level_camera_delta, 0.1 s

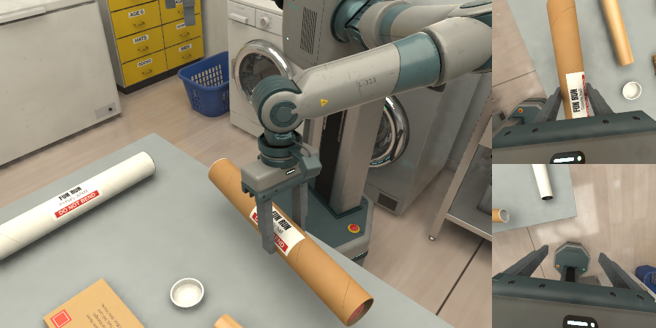R -160 315 984, 0 100 0, -45 0 89, 128. L 70 553 480, 8 99 -13, -82 -1 -57, 59. Camera 636, 0 63 78, 100 0 0

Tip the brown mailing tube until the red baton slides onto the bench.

R500500500500500500500 L555498464500494500490
